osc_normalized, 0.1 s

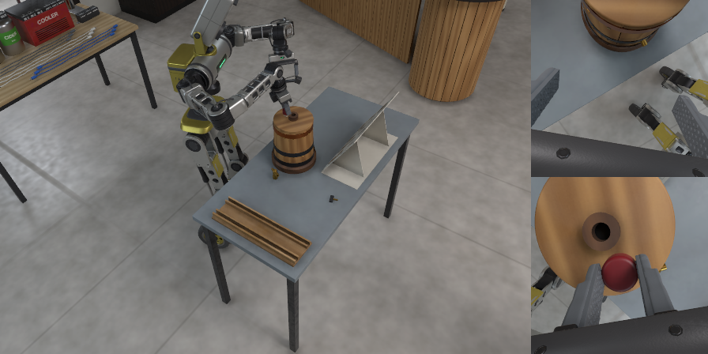R 445 -132 326, 19 14 -97, 61 -79 0, 32. L 383 54 342, 16 -30 -94, -89 -45 -1, 110. Base. Camera 853 -1574 1499, -24 64 -73, 96 29 -6

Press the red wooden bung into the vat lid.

[0.031, 0.060, -0.019, 0.001, -0.007, -0.028, 0.60, 0.000, 0.000, 0.000, 0.000, 0.000, 0.000, -1.00, 0.000, 0.000, 0.000]
